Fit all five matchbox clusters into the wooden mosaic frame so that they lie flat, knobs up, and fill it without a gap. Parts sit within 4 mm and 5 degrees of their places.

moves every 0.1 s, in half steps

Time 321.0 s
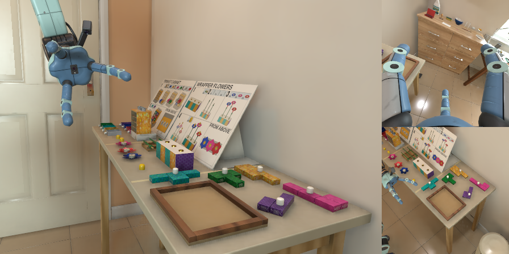C510 R447502385552529420415518451142t500418647i571541647m429541647e383404425

Rt500501500i499500500m501500500
R496506499504504501500t500512500i490494500m510494500
R490514497510510501500
R484524494518520500500t500511499i491495499m509495499
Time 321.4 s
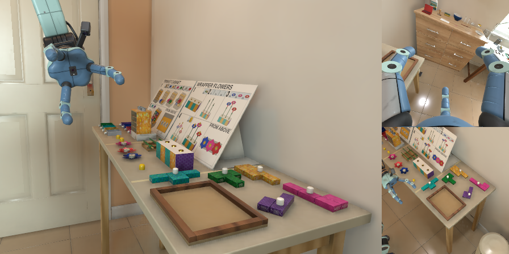C510 R446505385548533419412520456126t500429647i561535647m439535647e383404425

R477532496527526499500t500507499i491495499m509495499
R475540502534532497500t500506500i490495500m510495500
R473546511539536497500t500505500i490494500m510494500
R476548522544538495500t500506500i489494500m511494500
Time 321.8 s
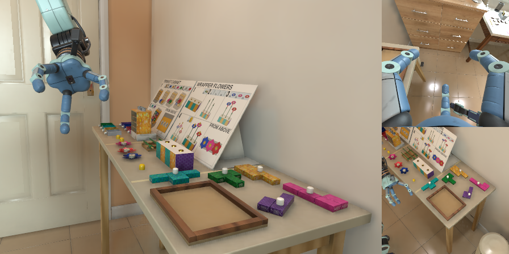C510 R439514386529554421406530486104t500437647i551529647m449529647e383404424

R481548531546540492500t500507500i490494500m510494500
R488546542549540489500t500508500i490494500m510494500
R496542554551540486500t500508500i490494500m510494500
R510534563551540483500t500508500i490494500m510494500
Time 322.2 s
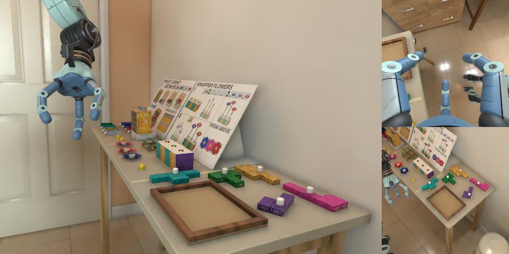C510 R437525397514578438411537526080t500446646i539522647m461523647e382403423

R522528571554542480500t500509500i490494500m510494500
R535520576555542475500t500510500i490494500m510494500
R545510580554542473500t500512500i489494500m510494500
R558498580553542471500t500512500i489494500m511494500
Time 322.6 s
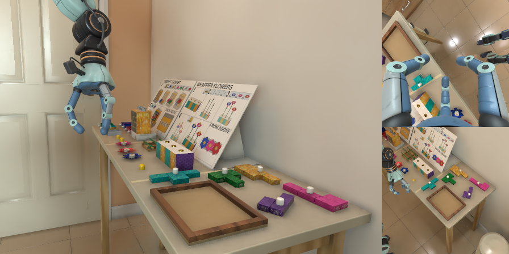C510 R445529414515594468432533566053t500459647i527516647m473516647e382403422

R571484578554542470500t500512500i491495500m509495500
R580472570552542466500t500512500i495497500m505497500
R586462562548540465500t500512500i497498500m503498500
R584454550544538466500t500502499i495497498m505497498
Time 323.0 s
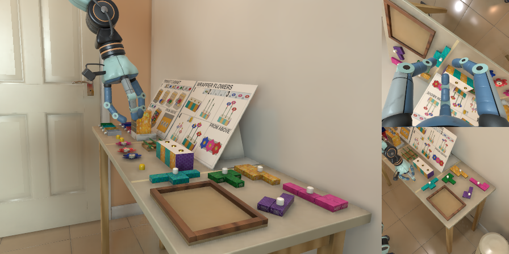C510 R461523429530595493460519590035t500472647i521512647m479512647e381402421

R577452536539534470500t500509496i485492493m515491493
R565456526532528475500t500503499i496498498m504498498
R548466517524520481500t500511497i490494495m510494495
R529478509513512488500t500500503i508504504m492505504
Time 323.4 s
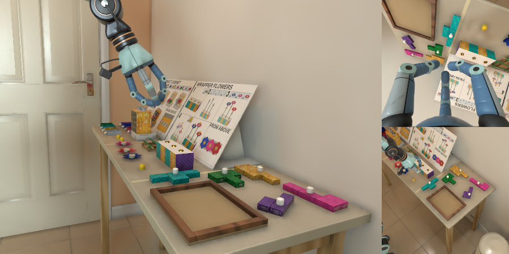C510 R476514435548587507483501599013t500480644i511506642m489506642e381402420

Rt500501500i500500501m500500501
R502498501501502498500t500496502i509505504m491505504
Rt500498501
hold
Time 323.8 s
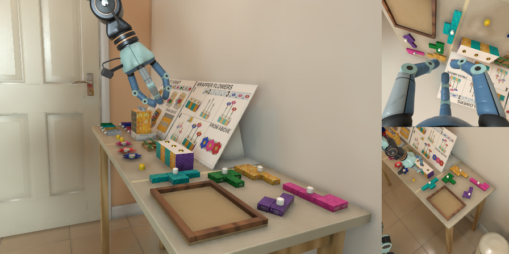C510 R477513435549587507485500599027t500477646i518510646m482510646e381402420

hold
B502498501
B506495504
B512489509
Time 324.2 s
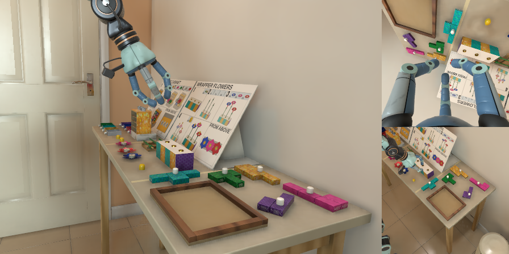C510 R477513436550586508484500599029t500477647i519511646m481511646e382402420

B519483513
B525478516
B530475520
B534471523
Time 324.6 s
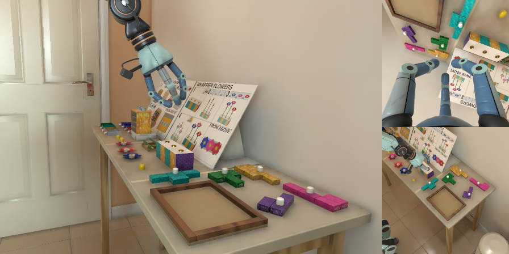C510 R490513435549587510479500598029t500477647i519511646m481511646e393402414

B537469525
B540466527
B542465527
B542465527
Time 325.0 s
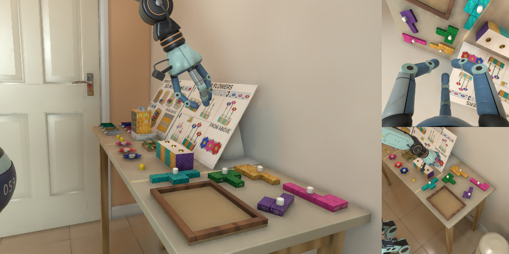C510 R505513434548587514472500596029t500477647i519511646m481511646e412402407

B540466527
B539467527
B537469525
B533472522
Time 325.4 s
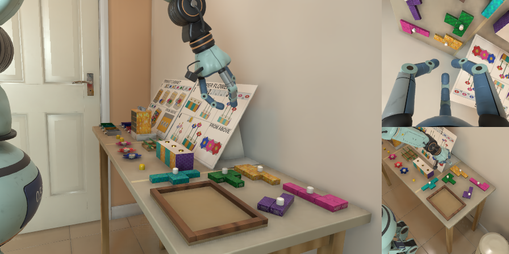C510 R525513436547587518464500593029t500477647i519511646m481511646e432402401

B529475519
B524480516
B518485512
B511490508
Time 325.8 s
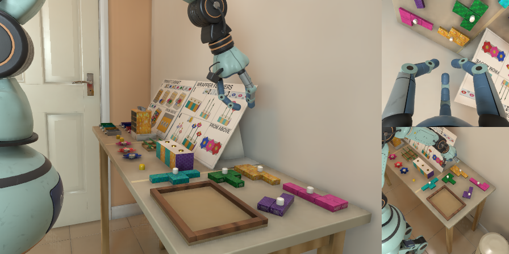C510 R535513437546587520460500591029t500477647i519511646m481511646e445402398

hold
hold
hold
hold
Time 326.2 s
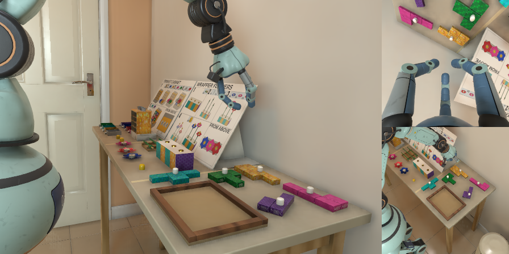C510 R534513437546587520459500591029t500477647i519511646m481511646e446402397

hold
hold
hold
R506514505498500506500
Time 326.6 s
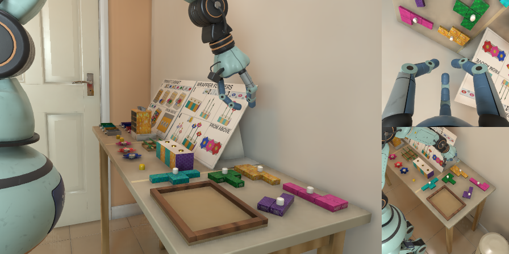C510 R535513437545587520459500591029t500477647i519511646m481511646e446402397

R515532510497500510500
R526550516493500515500
R530562520490498521500
R535574524489498525500
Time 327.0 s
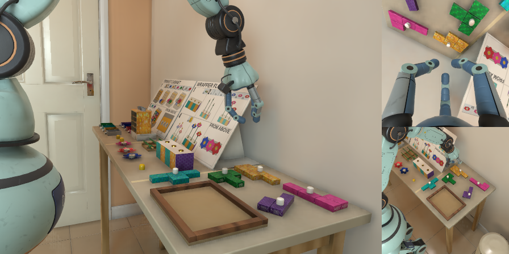C510 R540525441533593515459500591029t500477647i519511646m481511646e457409403

R539582525488500527500
R539584525488500527500
R536584522488500527500
R531580519488500527500
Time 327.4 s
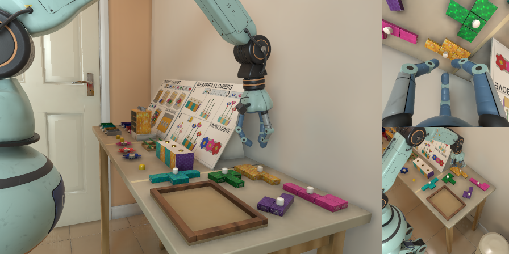C510 R547543446513599506459500591029t500477647i519511646m481511646e475427411

R527574515491498524500
R519560511493498518500
R513544506494500513500
R507524504
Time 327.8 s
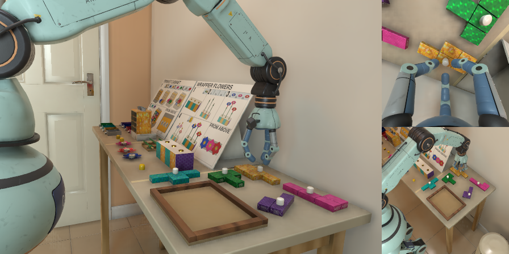C510 R551555448500600500458500591029t500477647i519511646m481511646e485444416

R502514501
hold
R500502500
hold
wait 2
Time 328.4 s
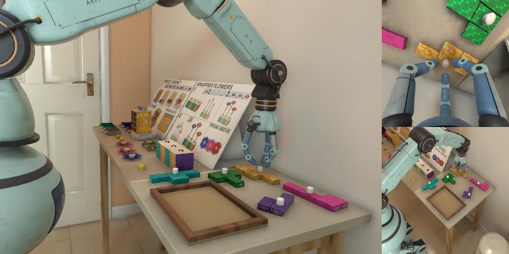C510 R551556448500600500458500591029t500477647i519511646m481511646e486445417

R500508500
R500518503
R500520503
R502518501
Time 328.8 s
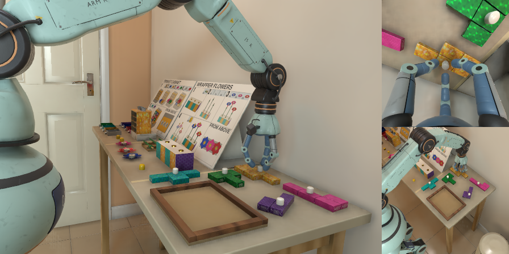C510 R551559448500600500458500591029t500477647i519511646m481511646e487447417

R500514500
R500508500
R500504500
hold
